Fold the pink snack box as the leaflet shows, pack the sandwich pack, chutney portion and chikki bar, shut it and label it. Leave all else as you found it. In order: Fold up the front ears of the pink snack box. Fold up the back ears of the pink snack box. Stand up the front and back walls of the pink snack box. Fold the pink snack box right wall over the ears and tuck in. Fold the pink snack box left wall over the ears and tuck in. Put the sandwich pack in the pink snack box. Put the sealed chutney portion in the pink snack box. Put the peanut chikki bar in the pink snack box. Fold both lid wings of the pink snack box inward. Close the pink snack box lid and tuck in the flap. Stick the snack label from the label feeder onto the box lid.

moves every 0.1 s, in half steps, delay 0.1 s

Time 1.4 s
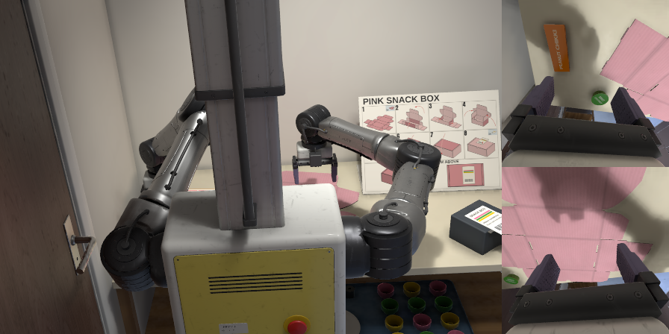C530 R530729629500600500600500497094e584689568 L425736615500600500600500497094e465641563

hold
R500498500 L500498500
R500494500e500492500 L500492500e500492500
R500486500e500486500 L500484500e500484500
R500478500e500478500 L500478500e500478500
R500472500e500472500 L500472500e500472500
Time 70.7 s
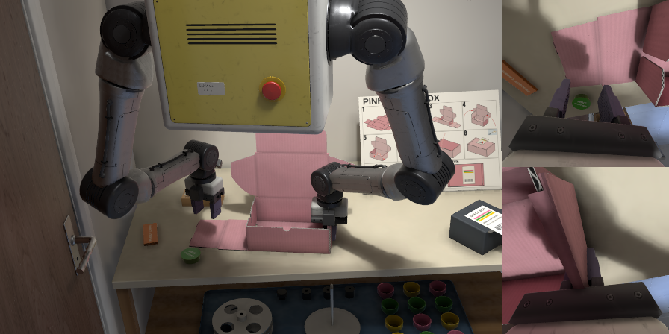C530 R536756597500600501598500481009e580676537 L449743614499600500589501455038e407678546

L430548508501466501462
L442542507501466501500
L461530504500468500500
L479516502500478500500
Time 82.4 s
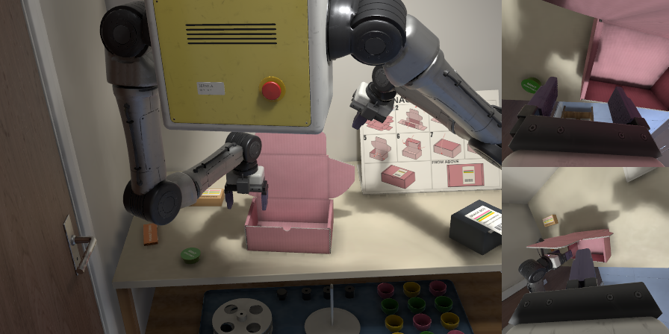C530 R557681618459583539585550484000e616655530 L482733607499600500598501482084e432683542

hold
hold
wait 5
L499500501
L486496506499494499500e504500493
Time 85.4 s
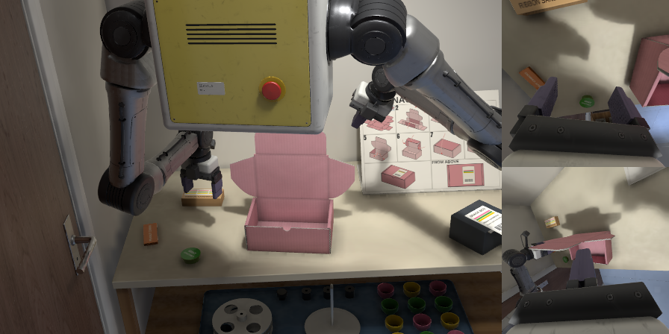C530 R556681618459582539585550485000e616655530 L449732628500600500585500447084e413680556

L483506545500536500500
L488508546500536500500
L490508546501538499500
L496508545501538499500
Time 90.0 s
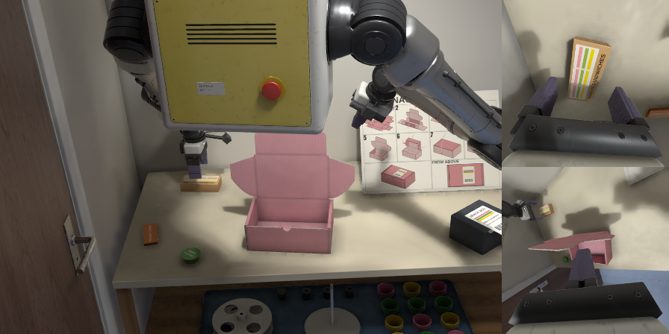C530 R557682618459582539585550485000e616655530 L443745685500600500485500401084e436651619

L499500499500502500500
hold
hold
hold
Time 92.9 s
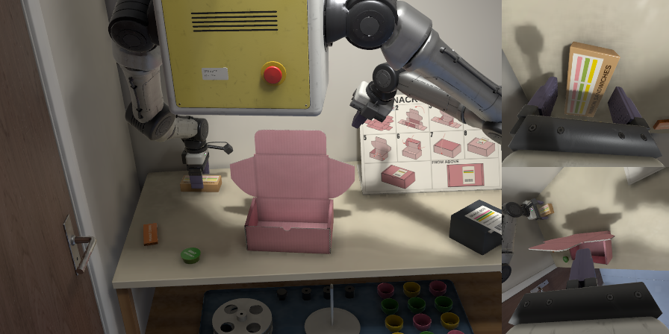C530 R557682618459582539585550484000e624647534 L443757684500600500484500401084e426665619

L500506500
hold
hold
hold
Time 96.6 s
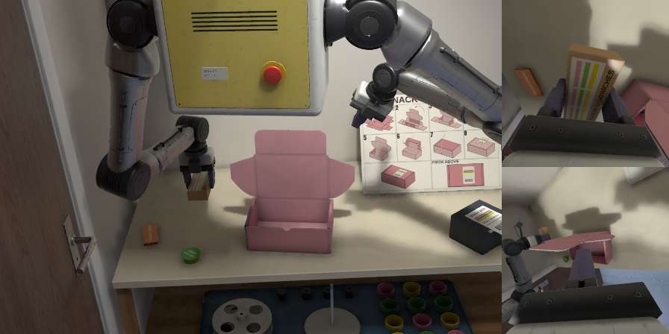C530 R557682618459582539585550484000e624647534 L447733637501600500600499500057e413680562

L489494471500466503500e501500466
L491496478500474503500e502498474
L495496487500482500500e501498484
L497498494500492500500
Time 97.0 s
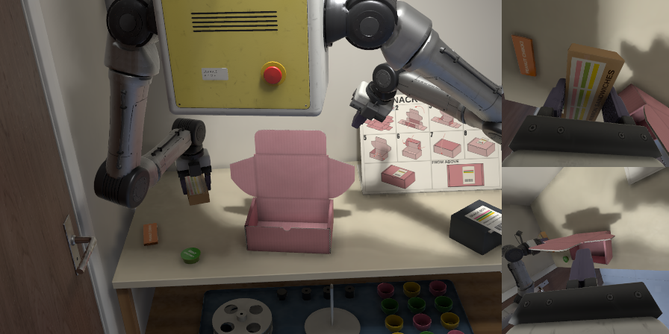C530 R557681618459582539585550484000e624647534 L445732632500600500597500524057e413679556

hold
hold
hold
L516498482500508500500
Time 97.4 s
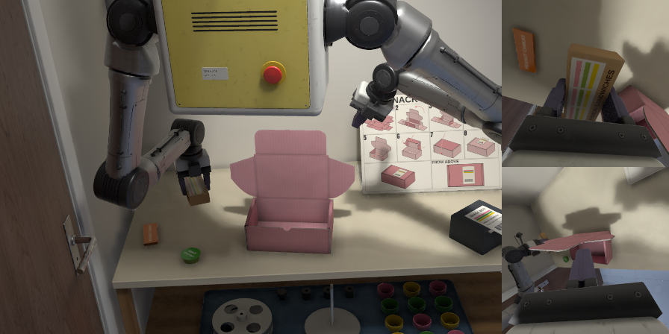C530 R557682618459582539585550484000e624647534 L445732631500600500597500526057e413680556

L535494462500514500500
L553492443500516500500
L561492434500516500500
L572494436500516500500
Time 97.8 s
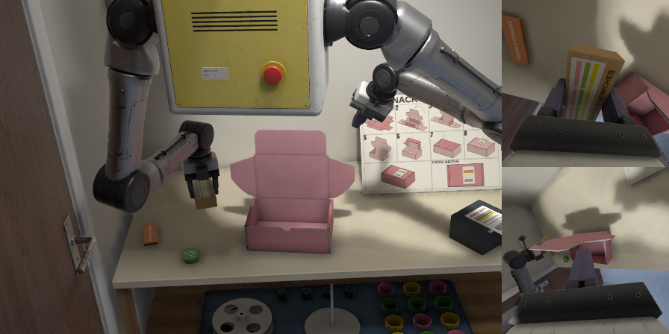C530 R557682618459582539585550484000e624647534 L455730621500600500599500515057e415679549

L578494445500518500500
L586494457500518500500
L589498468500516500500
L595500479499516499500
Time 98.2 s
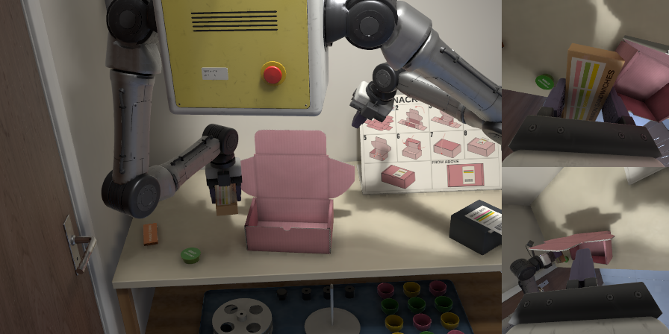C530 R557682618459582539585550484000e624647534 L472730611500600500600500502057e423680546

L597500486499516499500
L599500490500516500500
L593502491500518500500
L572508493500518500500
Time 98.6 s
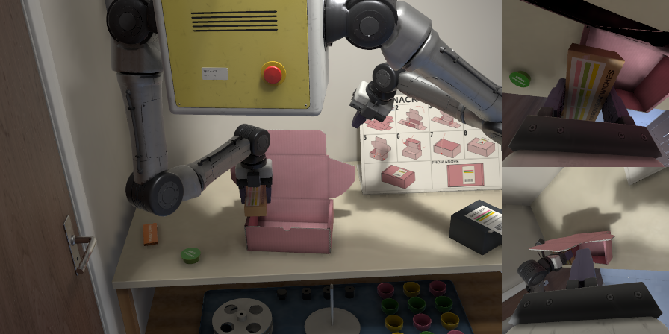C530 R557682618459582539585550484000e624647534 L493730608500600500599500490057e436682550

L545512495500516500500
L522510496
hold
hold
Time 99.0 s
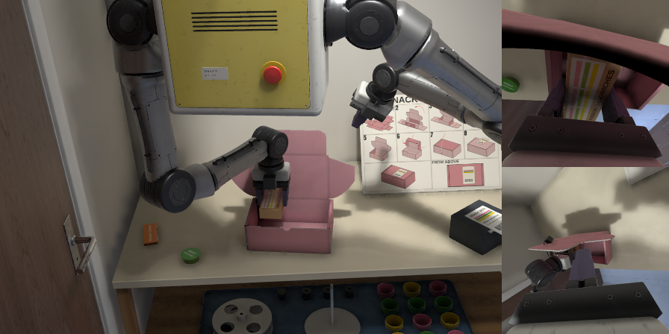C530 R557682618459582539585550484000e624647534 L500732607500600500598500483057e439682552

hold
hold
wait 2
L502518507
L503540514500502500500
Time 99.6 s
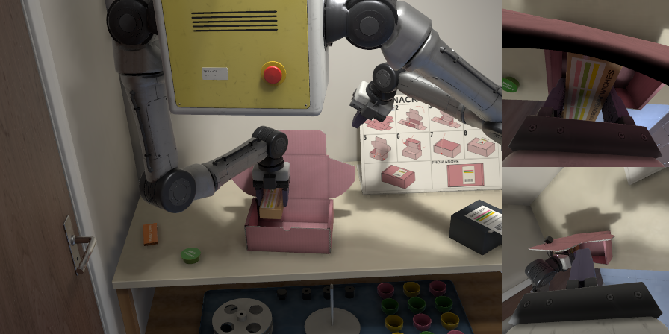C530 R557682618459582539585550484000e624647534 L499732607500600500599500483057e440682553

L502560513
L500572506
L500580500
L501576499
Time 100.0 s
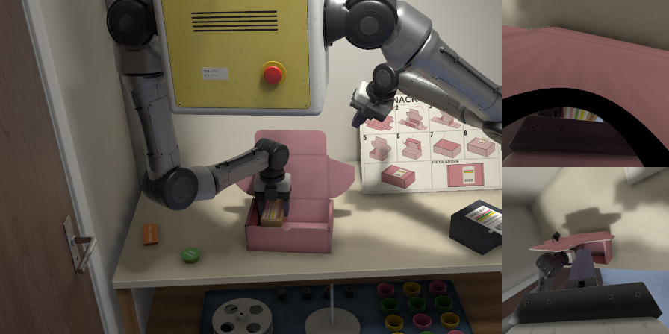C530 R557682618459582539585550484000e624647534 L500746610500600500598500482057e441682556

L501558499
L500536500501500499513
L499516501
hold
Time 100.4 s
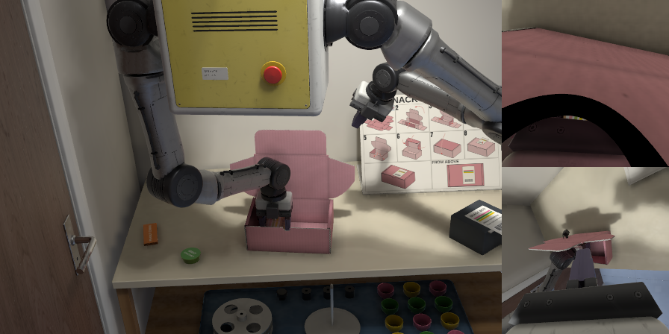C530 R557682618459582539585550484000e624647534 L500757609500600500598500482057e443682558

hold
hold
hold
hold
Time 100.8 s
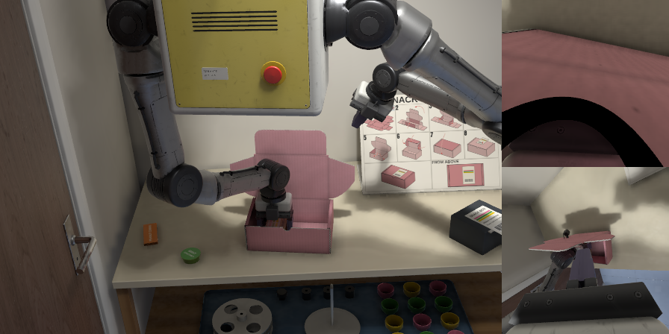C530 R557682618459582539585550484000e624647534 L500757609500600500598500482070e443682558

hold
L500466500e487500496
L500430500
L499408499500488500500
L491404498500476500500
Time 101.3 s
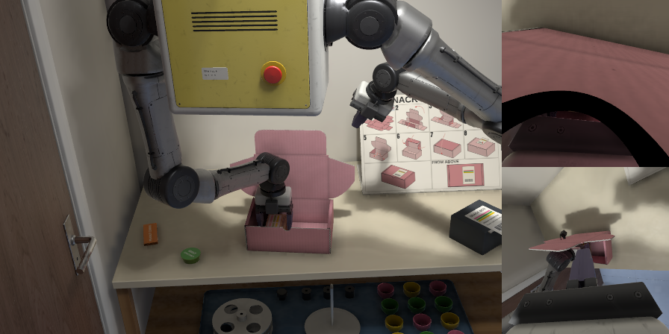C530 R557682618458582539585550484000e624647534 L500748609500600501598500483070e440682555

L470410494500470500500
L442428490499468501509
L415458486499468501500
L402484483500468500500
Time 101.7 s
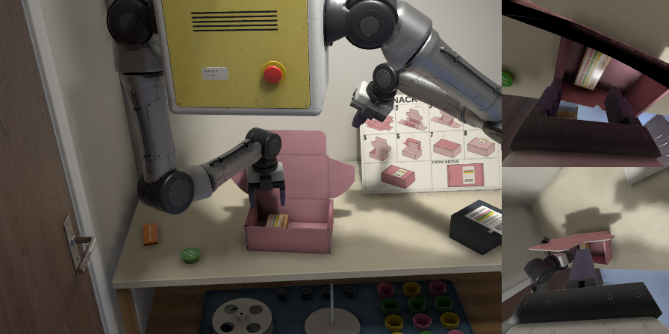C530 R557682618458582539585550484000e624647534 L491730608500600500600500505070e435681545

L396496480500466500500
L396502477499466501500
L398508474500468500500
L402516467500468500500e447472445
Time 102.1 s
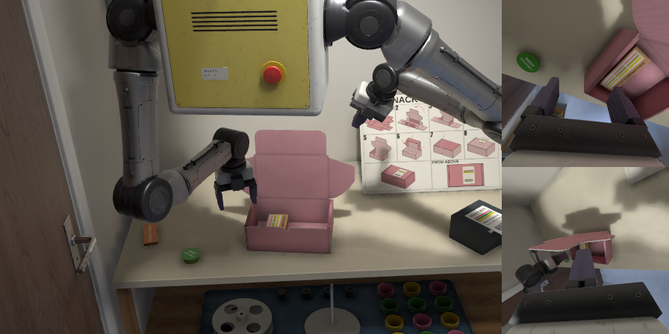C530 R557682618458582539585550484000e624647534 L469730604500600500596500529079e424676533

L408524458500468500500
L412530454500468500500
L417538451500468500500
L426546453500470503500
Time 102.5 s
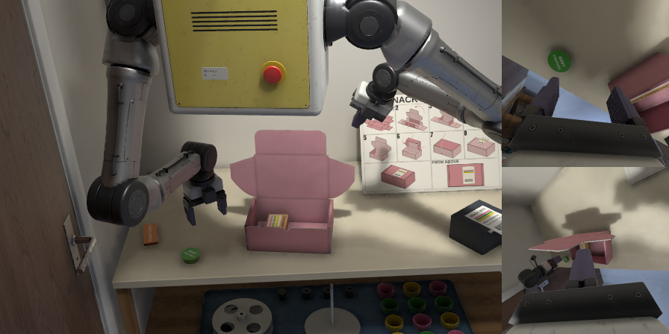C530 R557682618458582539585550484000e624647534 L450735595501600500586499551079e415669521

L454550471500480503500
L482548487500492500500
L499530499
hold
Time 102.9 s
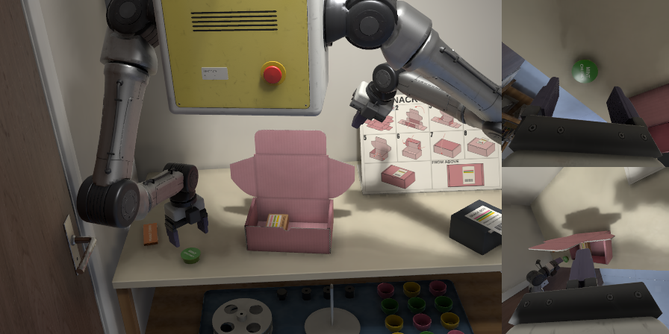C530 R557682618459582539585550484000e624647534 L441745589500600500579500561079e415668518

hold
hold
hold
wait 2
L501538499
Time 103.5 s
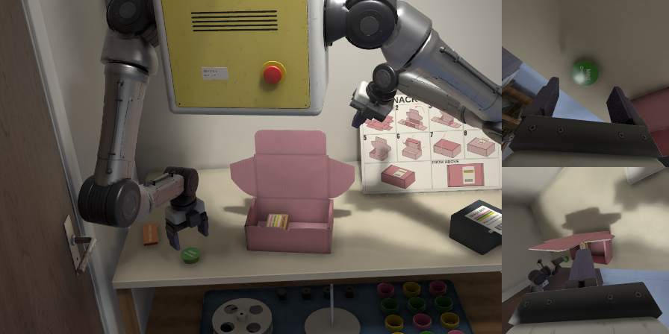C530 R557682618459582539585550484000e624647534 L442745589500600500580500560079e415668518

L503574497500498500470
L503568497
L501540499
L499518499
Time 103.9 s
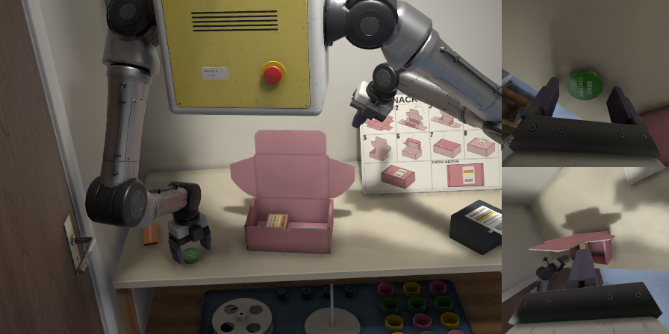C530 R557682618459582539585550484000e624647534 L442758589500600500579500561072e418671522

hold
hold
hold
hold
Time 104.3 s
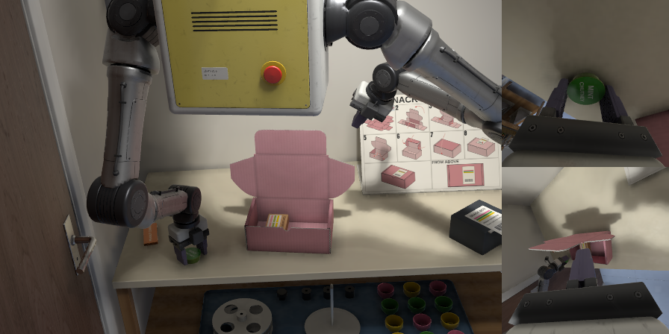C530 R557682618459582539585550484000e624647534 L442759589500600500579500561053e418671522

L500472500
L500442500
L500416500499508501500e475482477
L504402504499516501500e467482483
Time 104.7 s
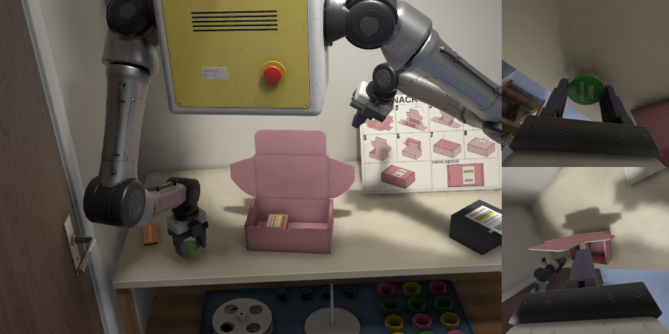C530 R557682618459582539585550484000e624647534 L442748588500600500580500560053e416668519

L522402518500526500500
L544414529500534500500
L568444544500538500500
L586472552500538500500
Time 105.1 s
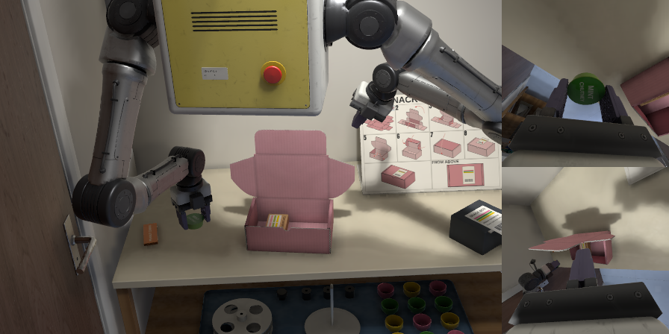C530 R557682618458582539585550484000e624647534 L450731594500600500592500540053e413670523

L600490548500538500500
L605496537500538500500
L607500520500538500500
L608500510500538500500
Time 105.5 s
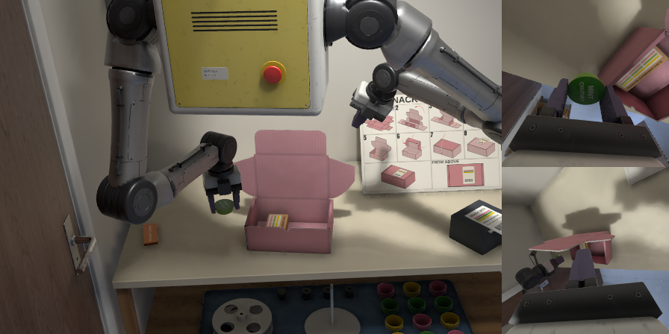C530 R557682618459582539585550484000e624647534 L472730602499600500599501513053e423678537

L608502501500538500500
L610502498500536497500
L609502494499536499500
L609502494500538500500e559510549
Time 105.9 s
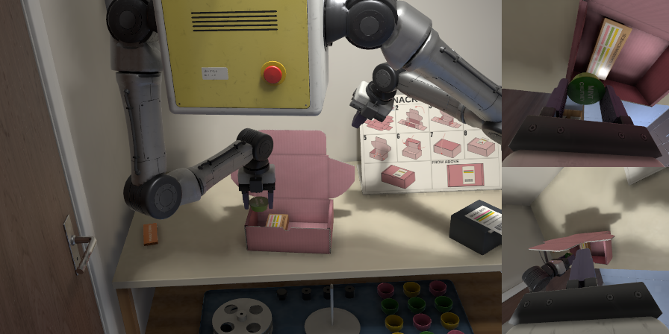C530 R557682618459582539585550484000e624647534 L495730602499600500599501485053e436681546

L609502497500538500500
L605504496499538499500
L582508497500536497500
L554512498501534499500
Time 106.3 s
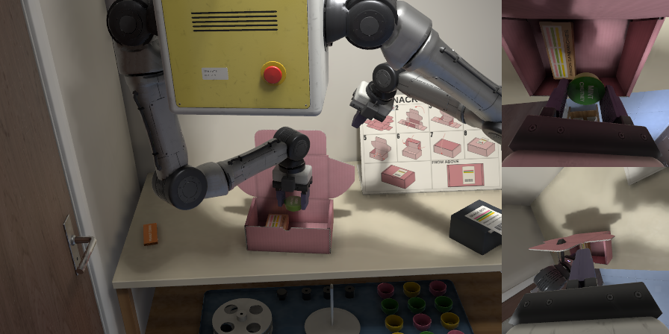C530 R557681618459582539585550484000e624647534 L517731601500600500591501458053e448682556

L524510500500522500500
hold
hold
L499500499
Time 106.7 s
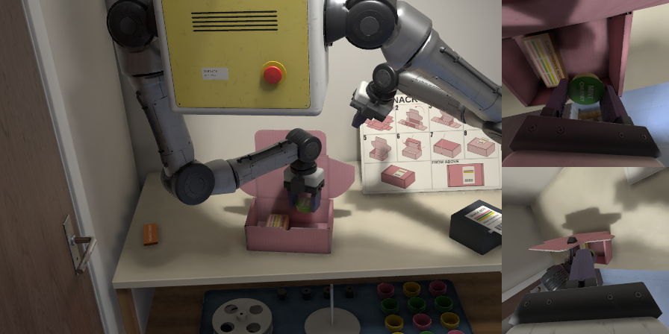C530 R557682618459582539585550484000e624647534 L520733601500600500586500450053e450681559

hold
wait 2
L503518508
L505538515
L503560514
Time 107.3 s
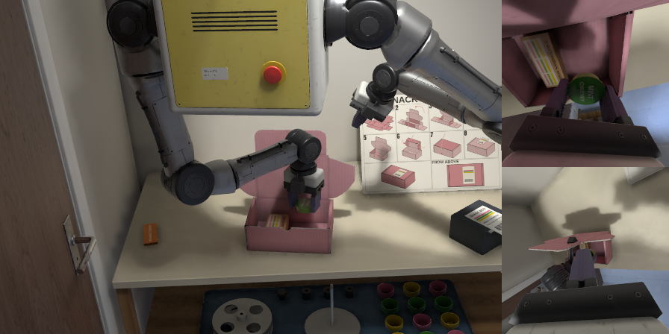C530 R557682618459582539585550484000e624647534 L520735602499600500586501450053e451681560

L502574507
L500582500
L500576500500500497500
L500558500
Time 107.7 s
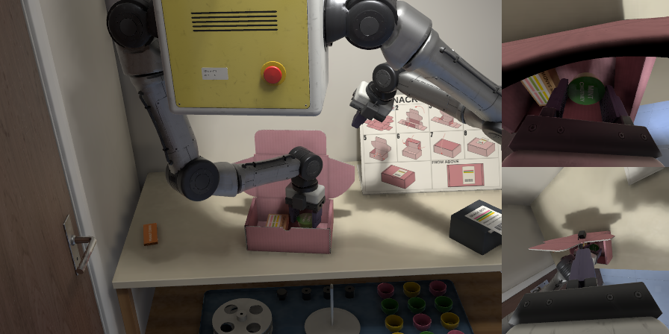C530 R557682618459582539585550484000e624647534 L521751603499600500586501450053e454681564

L500538500499500499511
hold
L500504500
hold
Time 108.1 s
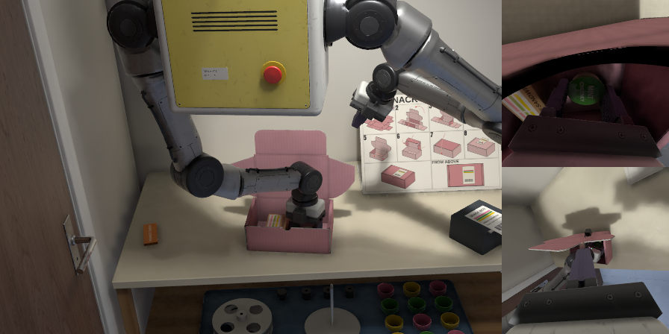C530 R557682618459582539585550484000e624647534 L521758603500600499586499450060e455681565

hold
hold
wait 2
L500474500
L500444500500498500500
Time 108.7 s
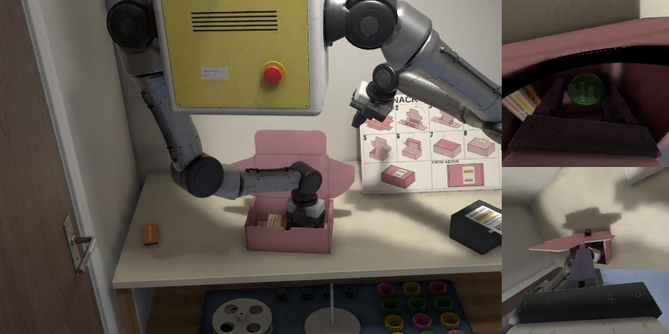C530 R557682618459582539585550484000e624647534 L521756603500600499586499450064e455681565

L500418500500488500500
L494406500500480500500
L479404502500474500500e479502470
L456416506501470501500
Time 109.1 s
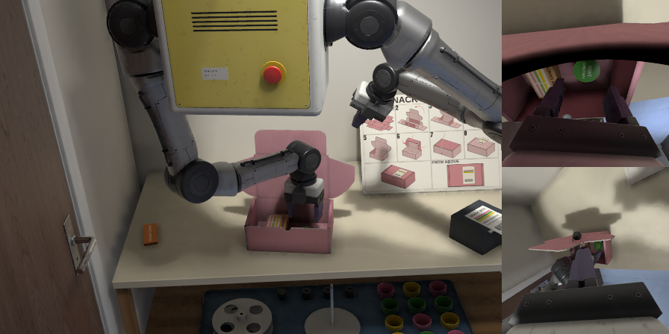C530 R557682618459582539585550484000e624647534 L519737603501600500592499461064e451681558

L428444510500468503500
L407472512499468501500
L394490514500468500500
L392498514500468500500
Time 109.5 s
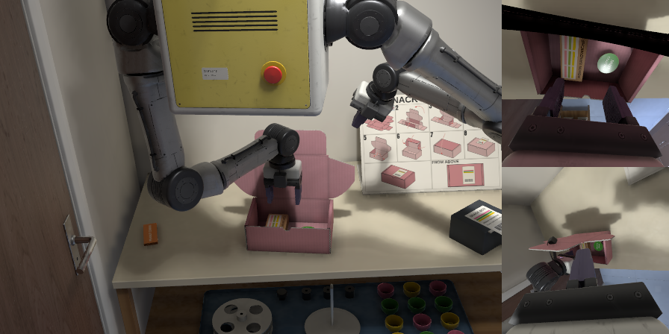C530 R557682618458582539585550484000e624647534 L501729606501600500599499483064e440682551

L393502516500468500500
L396502515500470500500
L394500514500470503500
L399500513500468503500
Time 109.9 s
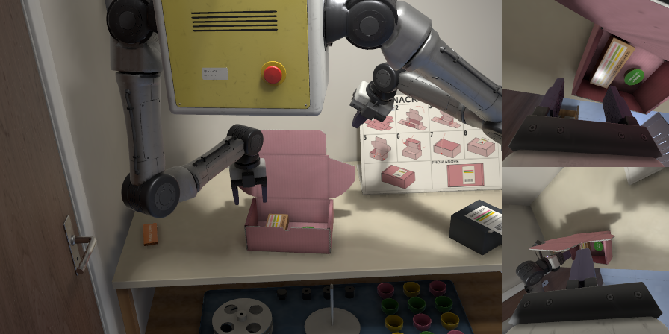C530 R557682618458582539585550484000e624647534 L478729609501600500600499506064e428680545

L417500510500468500500e461492480
L441500508500472500500
L469500504500482500500
L490500502
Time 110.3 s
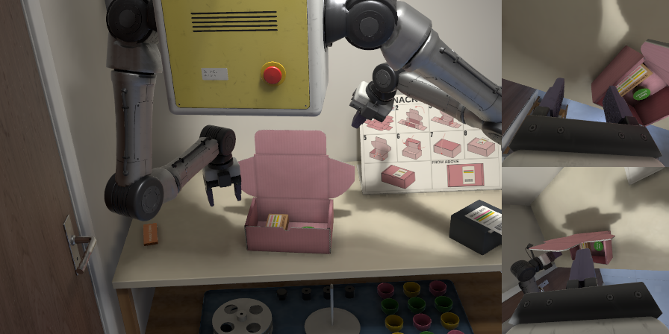C530 R557682618458582539585550484000e624647534 L465729611501600500597499526064e422679541

hold
hold
hold
L489508503499502501500
L459522509499504501500e485498502
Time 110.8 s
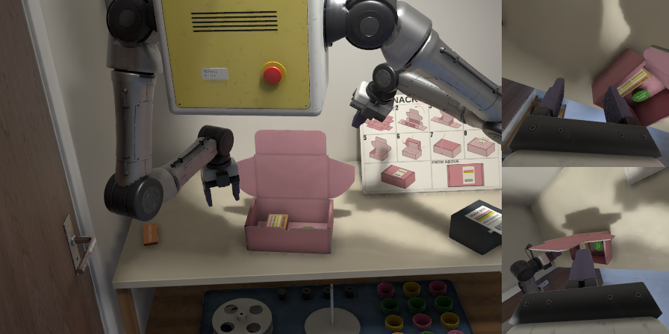C530 R557682618459582539585550484000e624647534 L464730611500600500597500526064e422679541

L419540517496508502500e472494501
L381554523494510500500e456492503
L351556529497510500500e445488504
L336546528500508500500e442486504
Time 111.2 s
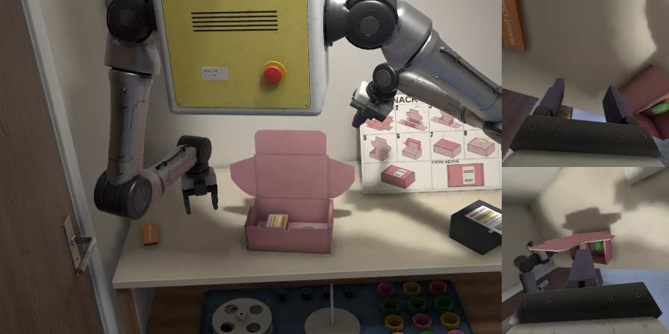C530 R557682618459582539585550484000e624647534 L441740616500600497598501519064e413677542

L340534523503506500500e445484504
L362522520506504500500e453486503
L401510512e469490501
L449504505503502500500e484494499
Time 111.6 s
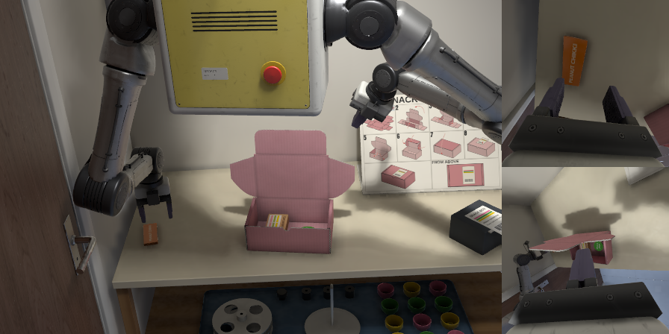C530 R557682618458582539585550484000e624647534 L412745620500600499599500516064e404674543

L485502502
hold
hold
L500522500
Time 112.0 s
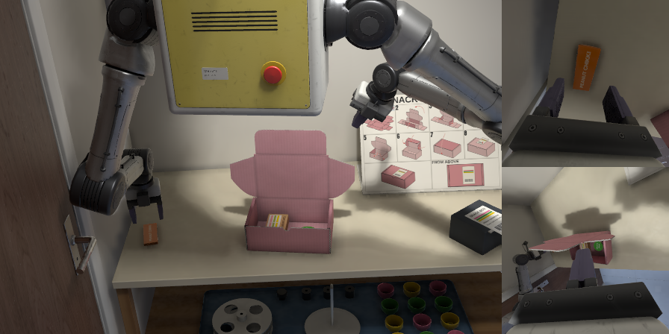C530 R557682618459582539585550484000e624647534 L410746620500600500599500515064e403674543

L499546501
L499560501501502501500
L497558500501502501472
L499544499500502500500
